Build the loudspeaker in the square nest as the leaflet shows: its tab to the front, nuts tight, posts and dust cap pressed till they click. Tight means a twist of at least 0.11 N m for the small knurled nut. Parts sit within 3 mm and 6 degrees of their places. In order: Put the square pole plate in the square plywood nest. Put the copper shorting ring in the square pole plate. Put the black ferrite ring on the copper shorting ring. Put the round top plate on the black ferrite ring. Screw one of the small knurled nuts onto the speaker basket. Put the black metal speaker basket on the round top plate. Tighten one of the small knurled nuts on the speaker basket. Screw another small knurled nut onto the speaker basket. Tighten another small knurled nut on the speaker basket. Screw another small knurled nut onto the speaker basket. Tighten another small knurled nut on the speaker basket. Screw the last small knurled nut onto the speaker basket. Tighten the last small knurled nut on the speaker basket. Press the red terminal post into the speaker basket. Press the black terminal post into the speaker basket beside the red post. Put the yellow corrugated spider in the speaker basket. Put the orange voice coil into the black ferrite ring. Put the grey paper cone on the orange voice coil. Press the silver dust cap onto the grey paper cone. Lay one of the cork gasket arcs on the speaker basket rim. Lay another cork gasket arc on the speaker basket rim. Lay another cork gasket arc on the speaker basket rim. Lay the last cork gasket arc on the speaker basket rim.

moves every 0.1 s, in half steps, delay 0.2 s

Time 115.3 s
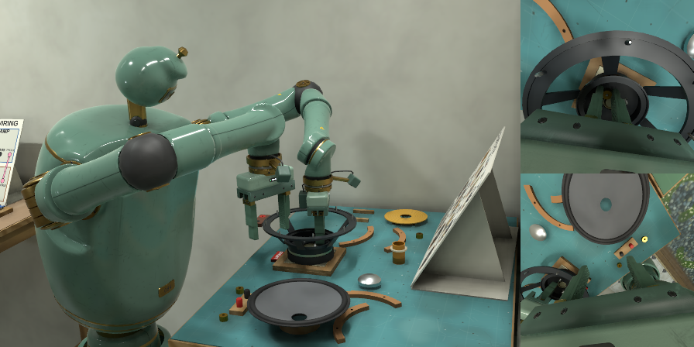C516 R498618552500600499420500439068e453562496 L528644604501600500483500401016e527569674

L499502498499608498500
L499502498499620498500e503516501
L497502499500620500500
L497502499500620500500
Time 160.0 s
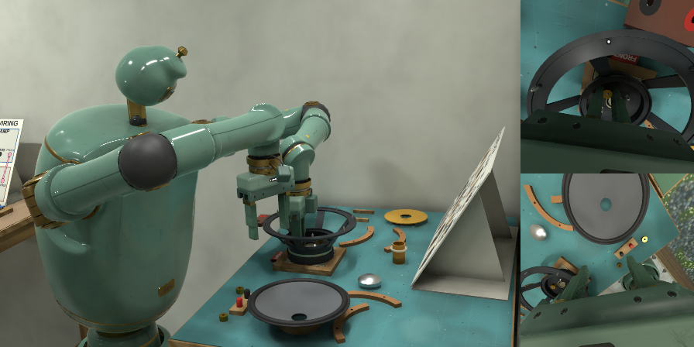C516 R498618552500600499420500439068e452562496 L515644599501600499535500594016e531583670

L500502500500500500507
hold
hold
L500488500
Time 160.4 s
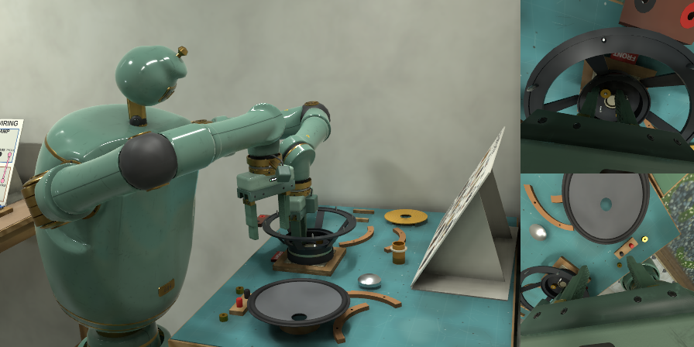C516 R498618552500600499420500439068e453562496 L515644599501600499535500594023e531583670

L503466501500498500500
L521446499500486500500
L549438497500468500500
L576442495500452500500
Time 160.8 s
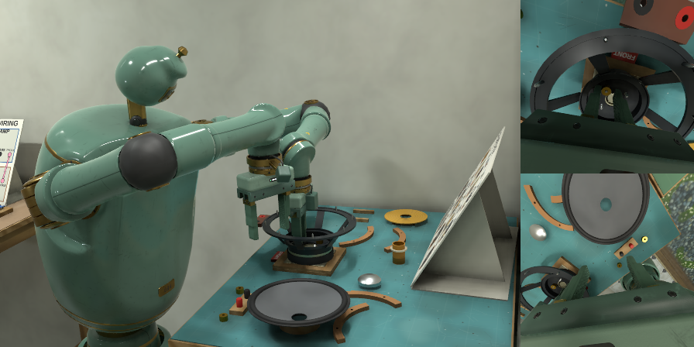C516 R498618552500600499420500439068e452562496 L517637599501600499531500595023e530579671

L591450493500444500500
L595456492500440500500
L597462491500438500500
L600468492500436500500
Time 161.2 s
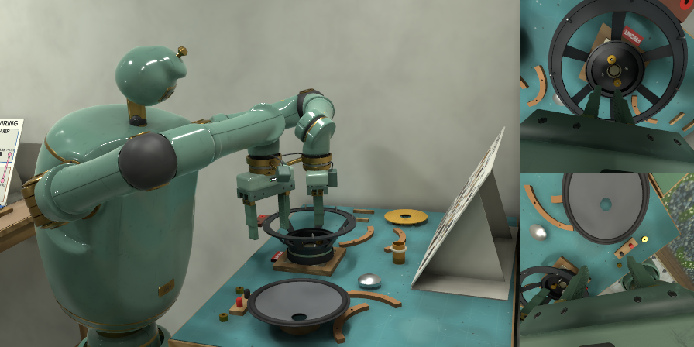C516 R498618552500600499420500439068e452562496 L532627598500600499499501600023e529572671

L604474492502434499500e503476466
L603478490501436497500e504476456
L599480490501436497500
L585484494501446497500
